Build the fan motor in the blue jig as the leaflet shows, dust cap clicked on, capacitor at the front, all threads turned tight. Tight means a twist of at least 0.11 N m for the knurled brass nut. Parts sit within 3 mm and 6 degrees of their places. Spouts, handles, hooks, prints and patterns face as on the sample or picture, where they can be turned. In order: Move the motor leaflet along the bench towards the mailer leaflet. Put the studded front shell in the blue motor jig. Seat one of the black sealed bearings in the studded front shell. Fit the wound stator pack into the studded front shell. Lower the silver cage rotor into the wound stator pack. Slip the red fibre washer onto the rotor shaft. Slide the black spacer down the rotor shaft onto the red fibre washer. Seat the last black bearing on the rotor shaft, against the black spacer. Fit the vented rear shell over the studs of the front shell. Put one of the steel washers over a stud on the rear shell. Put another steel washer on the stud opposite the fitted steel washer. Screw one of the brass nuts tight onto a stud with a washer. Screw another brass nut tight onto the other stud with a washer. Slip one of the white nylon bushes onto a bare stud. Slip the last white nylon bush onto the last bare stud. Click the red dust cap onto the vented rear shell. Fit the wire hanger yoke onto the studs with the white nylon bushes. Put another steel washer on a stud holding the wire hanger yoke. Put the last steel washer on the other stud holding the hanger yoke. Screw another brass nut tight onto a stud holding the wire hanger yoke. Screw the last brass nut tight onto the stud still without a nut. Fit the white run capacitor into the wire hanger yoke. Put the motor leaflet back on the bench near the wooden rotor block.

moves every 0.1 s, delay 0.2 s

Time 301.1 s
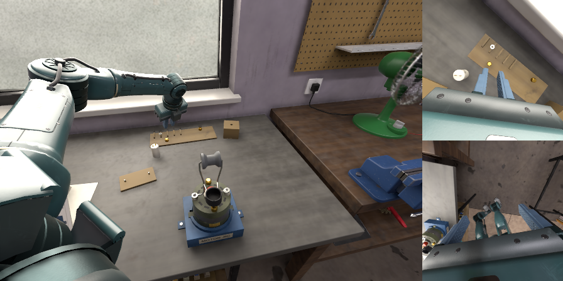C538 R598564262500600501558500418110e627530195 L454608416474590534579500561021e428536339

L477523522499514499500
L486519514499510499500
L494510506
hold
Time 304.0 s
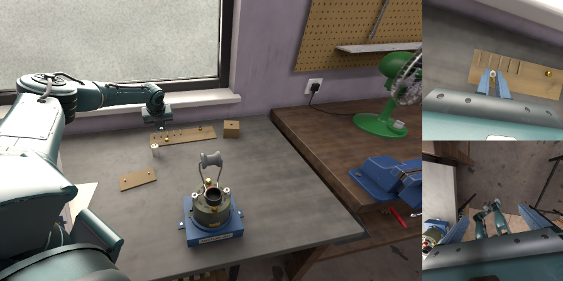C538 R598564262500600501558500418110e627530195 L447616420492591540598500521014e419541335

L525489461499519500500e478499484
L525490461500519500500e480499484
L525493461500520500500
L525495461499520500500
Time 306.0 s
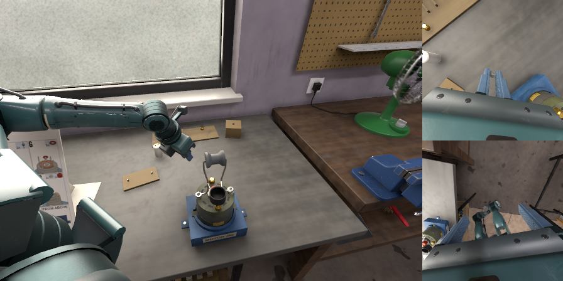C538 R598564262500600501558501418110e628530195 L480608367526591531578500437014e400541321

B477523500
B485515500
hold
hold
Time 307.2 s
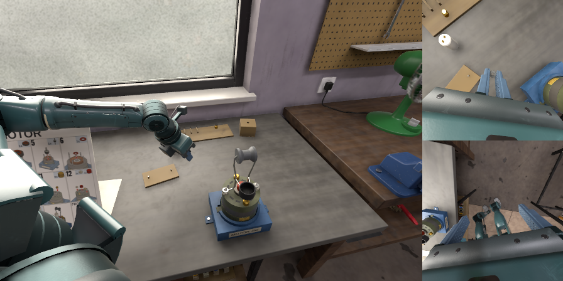C538 R598564262500600501558500418110e627530195 L481608367526591531578499437014e399541320

L522462467500517500500
L522461466500517500500
L522461466500517500500
L523461465499517500500
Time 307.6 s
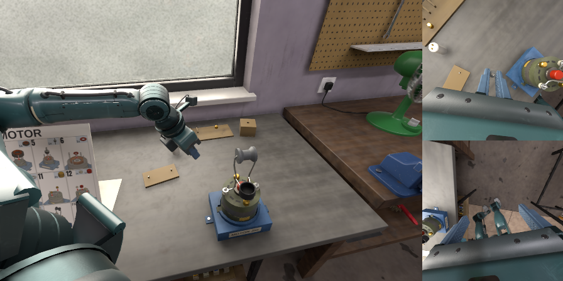C538 R598564262500600501558500418110e627530195 L489593354532591526562500422014e399540320

L523461465499517500500
L523464465500518500500e514480510
L523470464500518500500e517479511
L520489469500516500500
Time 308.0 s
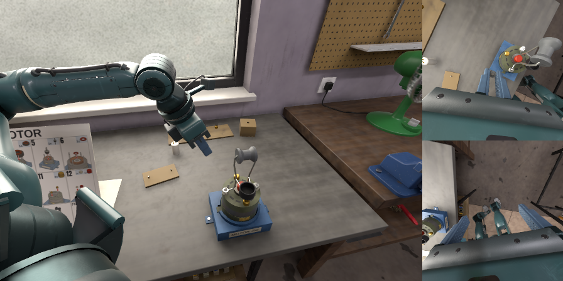C538 R598564262500600501558500418110e627530195 L498577340537591517541500409014e402535323

L517509474499513500500
L510525485499507500500
L504531494500503500500
L501534499
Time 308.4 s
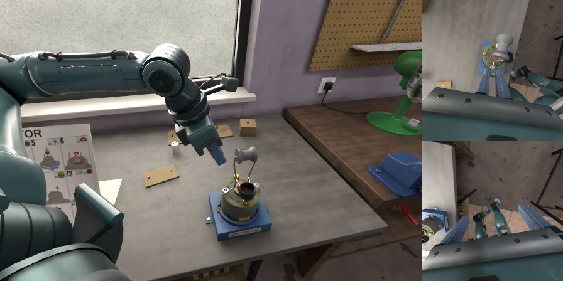C538 R598564262500600501558500418110e627530195 L506575328540591508521500402014e409529327

L500533501
L500532501
L500530500
L500518500
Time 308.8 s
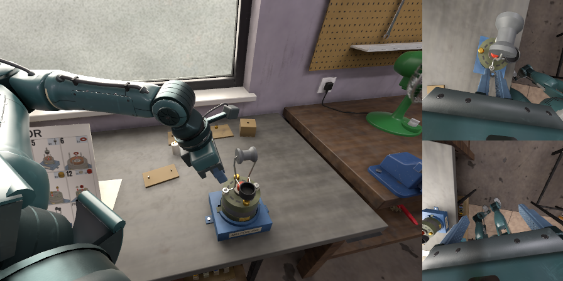C538 R598564262500600501558500418110e627530195 L506589327540591508520500402014e410533329

L500507500
hold
hold
L506502501e506494504
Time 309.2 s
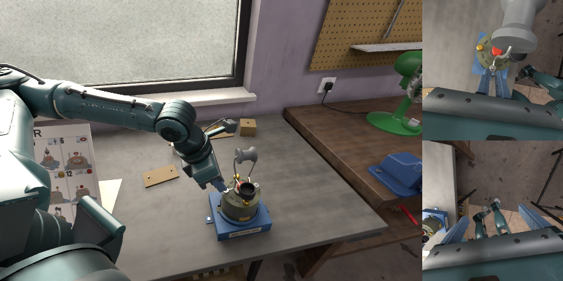C538 R598564262500600501558500418110e627530195 L506595327540591508520500402014e410536329

L511504502
L509506502
L503508501
L500508500
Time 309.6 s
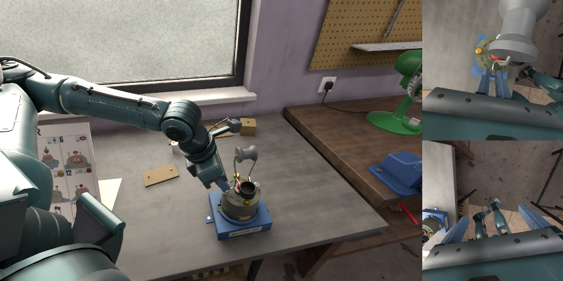C538 R598563262500600501558500418110e627530195 L509596328540591508520500402014e413533331

L500506500
hold
hold
hold
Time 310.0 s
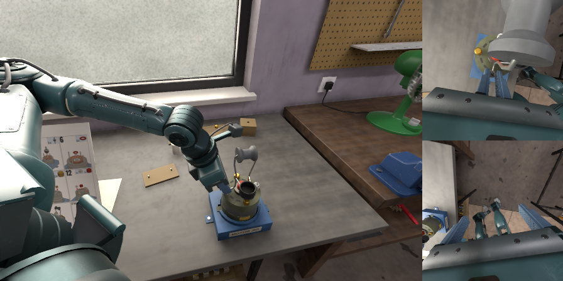C538 R598563262500600501558500418110e627530195 L510599328540591508520500402014e414534332

L500500500500500500510
L500500500500500500505
hold
hold
hold
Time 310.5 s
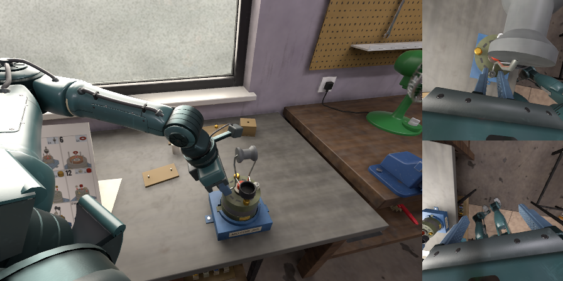C538 R598563262500600501558500418110e627530195 L510599328540591508520500402023e414534332

hold
L500492500
L500478500
L500462500
L500451500
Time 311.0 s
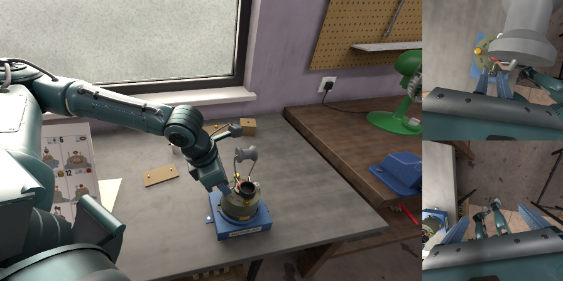C538 R598563262500600501558500418110e627530195 L509598328540591508520500402019e414534332

L499446501
L498445502500499500500e499481495
L493454509500494500505
L485473521500488500500
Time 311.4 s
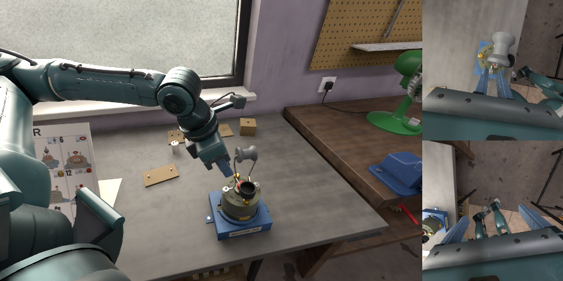C538 R598563262500600501558500418110e627530195 L509579328540591508520500402019e413529330

L477495531499483500500
L474514535500481500500
L474528534500480500500
L475536534500480500500
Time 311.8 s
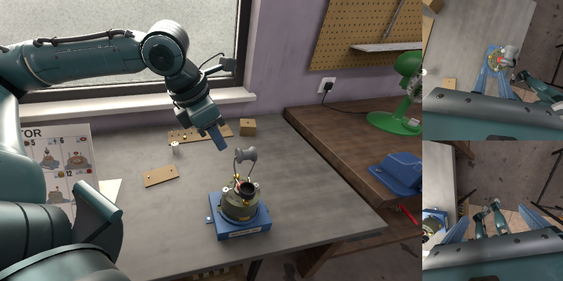C538 R598564262500600501558500418110e627530195 L504567335538591514534500406024e408528326

L475539533500481500500
L476541532500482500500
L476541532500482501500
L476541532501482501500
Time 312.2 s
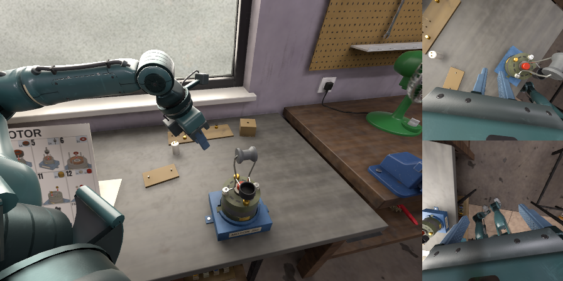C538 R598564262500600501558500418110e627530195 L493581350533591523559499419024e401536322

L476541532501482500500
L476542532500482500500
L479539528500484500500
L485536521500488500500e505501504
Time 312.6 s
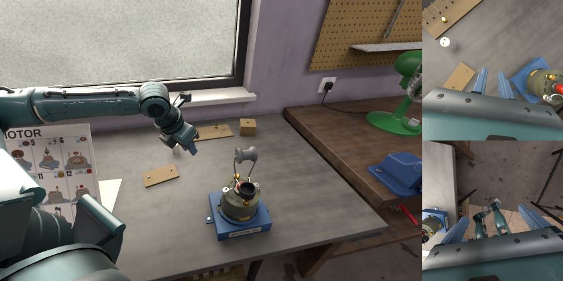C538 R598564262500600501558500418110e627530195 L483598363526591531578500438024e399540320

L491525512501493500500e505500504
L496512505e503499502
hold
hold
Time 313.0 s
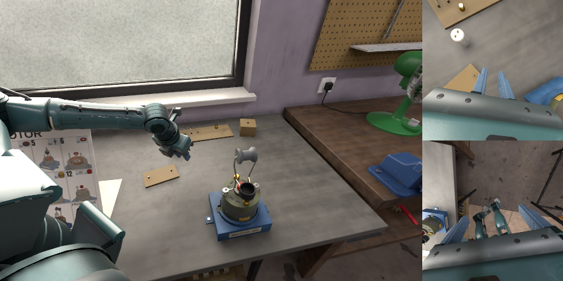C538 R598564262500600501558500418110e627530195 L476613372519592535588499453024e401541321

hold
L500500500
B501499500
B503497500
B508492500
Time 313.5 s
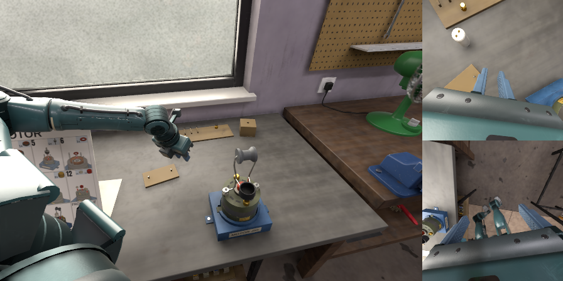C538 R598564262500600501558500418110e627530195 L476613372519591536588500453024e401541322

B515485500
B521478500
B526473500
B530470500
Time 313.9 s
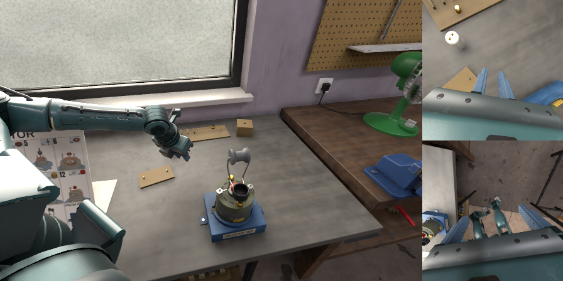C538 R598564262501600501557500418110e626530195 L476613372519591536588500453024e400541321

B534467500
B536465500
B536463500
B535464500
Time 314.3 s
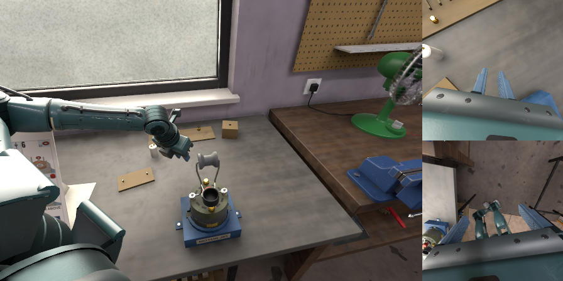C538 R598564262500600501558500418110e625530194 L476613372519591536588500453024e398541321

B534465500
B532468500
B529471500
B524477500
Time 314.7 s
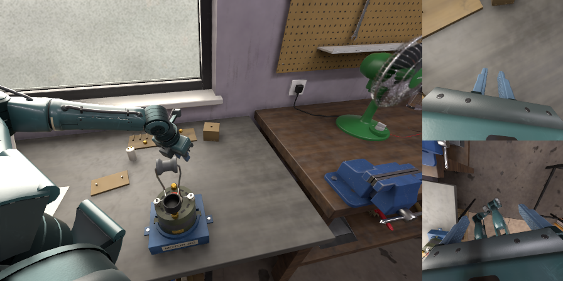C538 R598564262500600501558500418110e625530195 L476613372519591536588500453024e398541321

B518482501
B512488501
B506493500
hold
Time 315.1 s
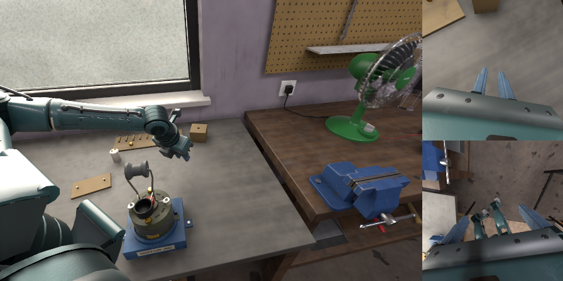C538 R598564262500600501558500418110e626530195 L476613372519591536588500453024e400541321

hold
hold
hold
hold
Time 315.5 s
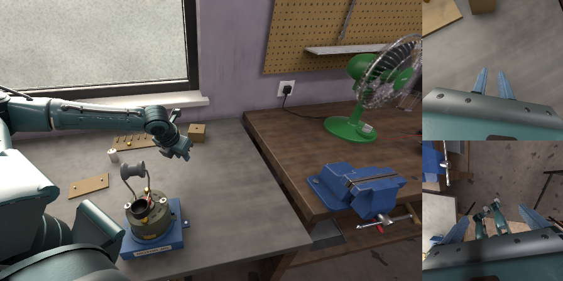C538 R598564262500600501558500418110e627530195 L476613372519591536588500453024e401541322

L492501517500495500500
L483503535500490500500
L477505547500487500500
L476504550500486500500
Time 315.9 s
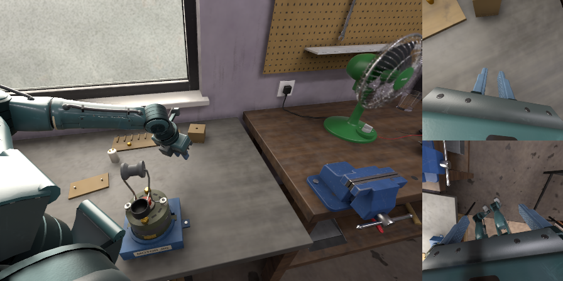C538 R598564262500600501558500418110e627530195 L474614377517591537590500457024e401541322

L475504552500485500500
L475504552500485500500
L475504553500485500500e524498517
L475504553501485500500e529499520
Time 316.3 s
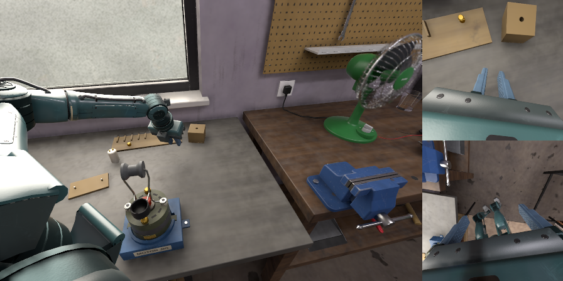C538 R598564262500600501558500418110e627530195 L464616398510592539597500477024e406541327

L475504553501485500500
L476506550500485501500
L479510543500487501500
L484513533501490500500
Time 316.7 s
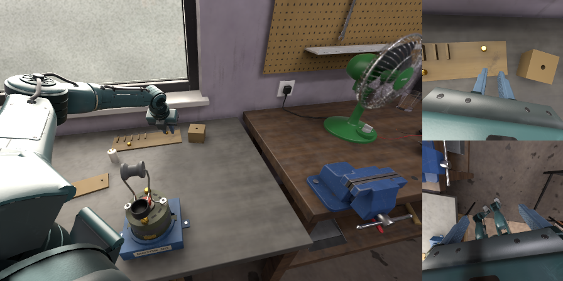C538 R598564262500600501558500418110e627530195 L453618420502592540600499498024e418541334

L491510519
hold
hold
hold
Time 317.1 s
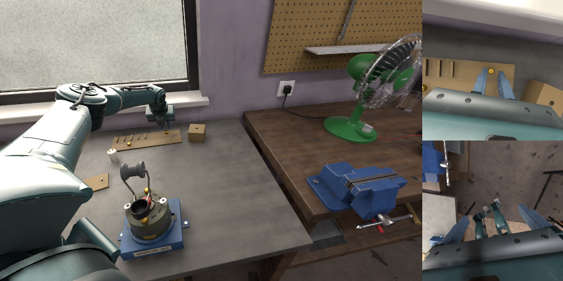C538 R598564262500600501558500418110e627530195 L448622431497592540600499510024e432548340

L499508500
L498515500
L499517499
L499513500
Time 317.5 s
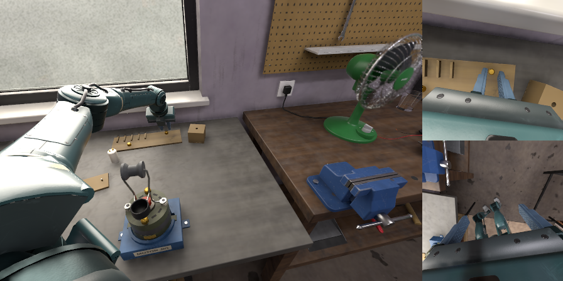C538 R598564262500600501558500418110e627530195 L448624432497591541600499510024e432549340

L500509500
L500505500
hold
hold
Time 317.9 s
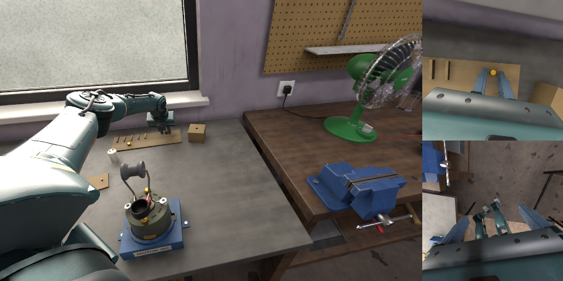C538 R598564262500600501558500418110e627530195 L447629431497591541600499510024e434552340

L500500500500499500477
hold
hold
hold
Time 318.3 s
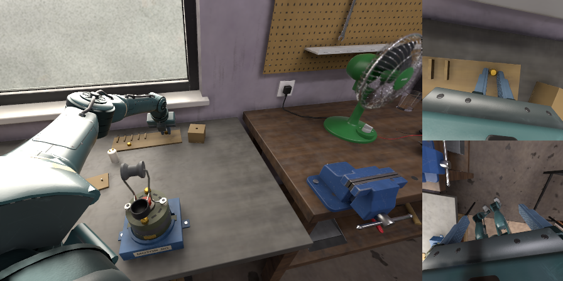C538 R598564262500600501558500418110e627530195 L447629431496591541599499510016e434552340

hold
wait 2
L504488495500499500500
L509477487500497500500e482476498
L516476475500493500500e477470495
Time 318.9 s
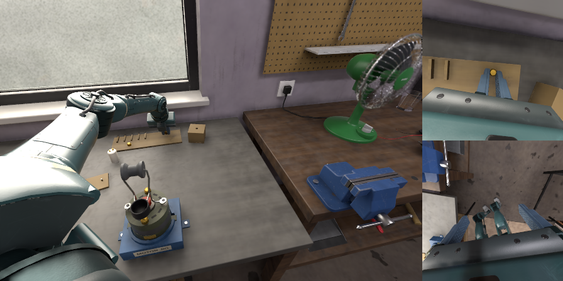C538 R598564262500600501558500418110e627530195 L447629431496591540599499511014e434552340

L523483465499490500500
L526489461499489500500
L528490459499488500500
L528492458499488500500e491496496
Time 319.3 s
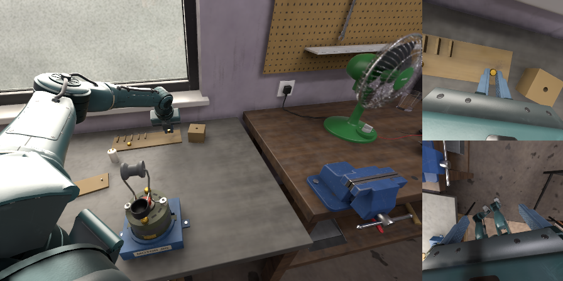C538 R598564262500600501558500418110e627530195 L455620420492591540598500521014e426542338

L529493458500488500500e496497498
L528495459500488500500
L529497459499488500500
L529498459499488500500
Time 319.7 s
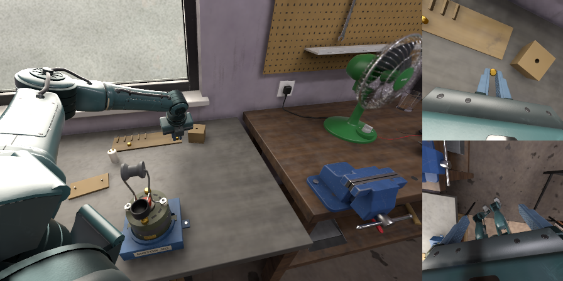C538 R598564262500600501558500418110e627530195 L467617403485591538593500537014e422539336

L528500459499488500500
L523505466500490500500
L518509474500493500500
L510508486500496500500
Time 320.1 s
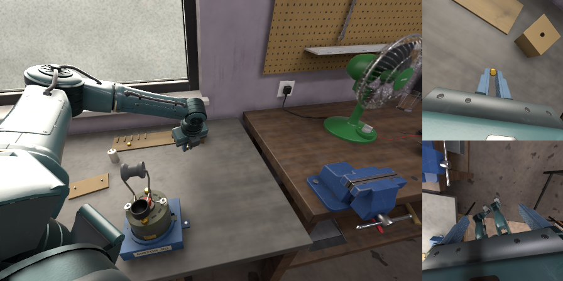C538 R598564262500600501558500418110e627530195 L478616386479591534585500552014e425538338

L503503495
hold
hold
B499501501
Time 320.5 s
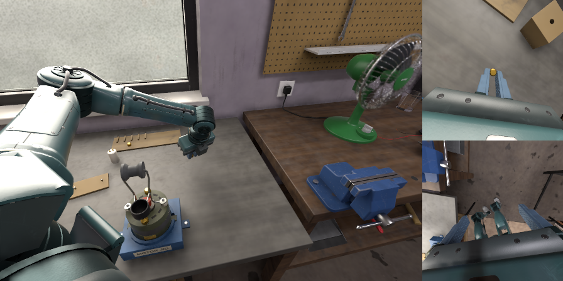C538 R598564262500600501558500418110e627530195 L482619380477591533582500557014e429539339

B496505505
B489512512
B481521520
B475527527
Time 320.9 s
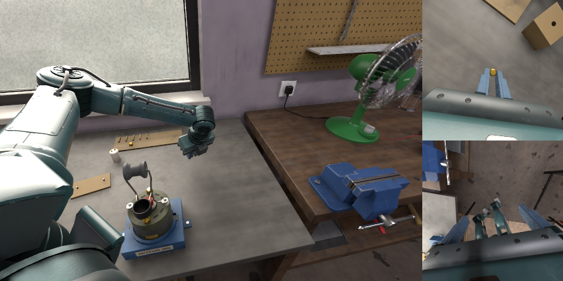C538 R598565262500600501558501418110e627530194 L481618381477591533582501557014e430539340

B473530530
B474529529
B478524524
B484517518
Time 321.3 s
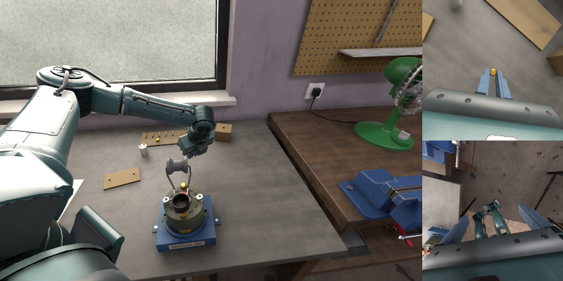C538 R598564262500600501558500418110e629530194 L482619381477591533582500557014e433539340

B492509509
B496505505
B494509508
B489517516
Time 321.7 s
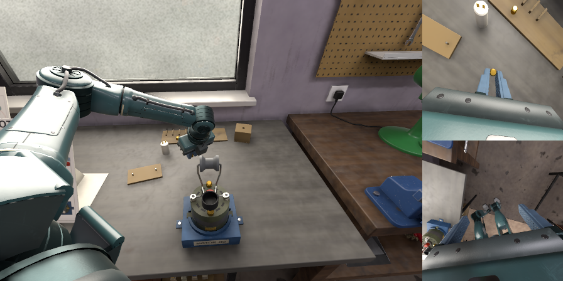C538 R598564262501600501557500418110e628530195 L482618381477591533583500556014e430539339

B483525522
B479530527
B478531528
B480529527
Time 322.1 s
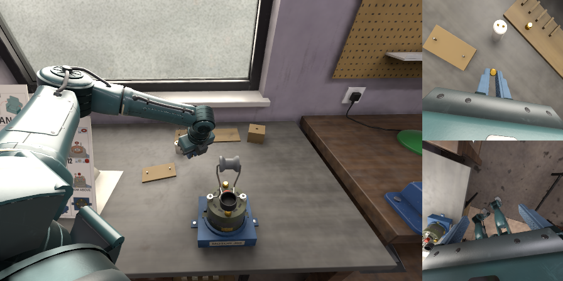C538 R598564262500600501558500418110e629530194 L482619381477591533582500557014e432539340

B484524522
B488518516
B494509508
hold
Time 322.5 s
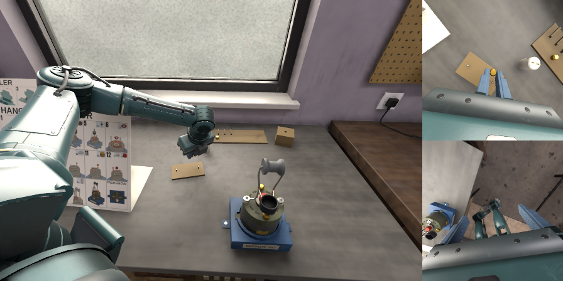C538 R598564262501600501558500418110e629530194 L482619381477591533583500557014e431539340

hold
hold
hold
hold
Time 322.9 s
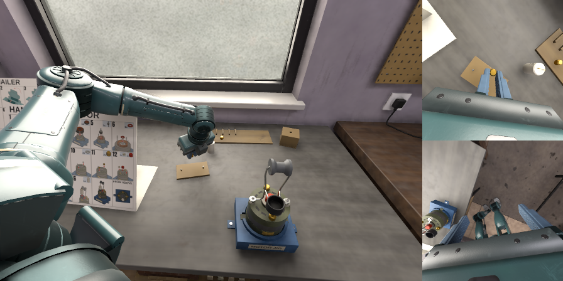C538 R598564262500600501558500418110e627530195 L481618381477591533583500556014e429539339

hold
hold
hold
L514489494500495500500
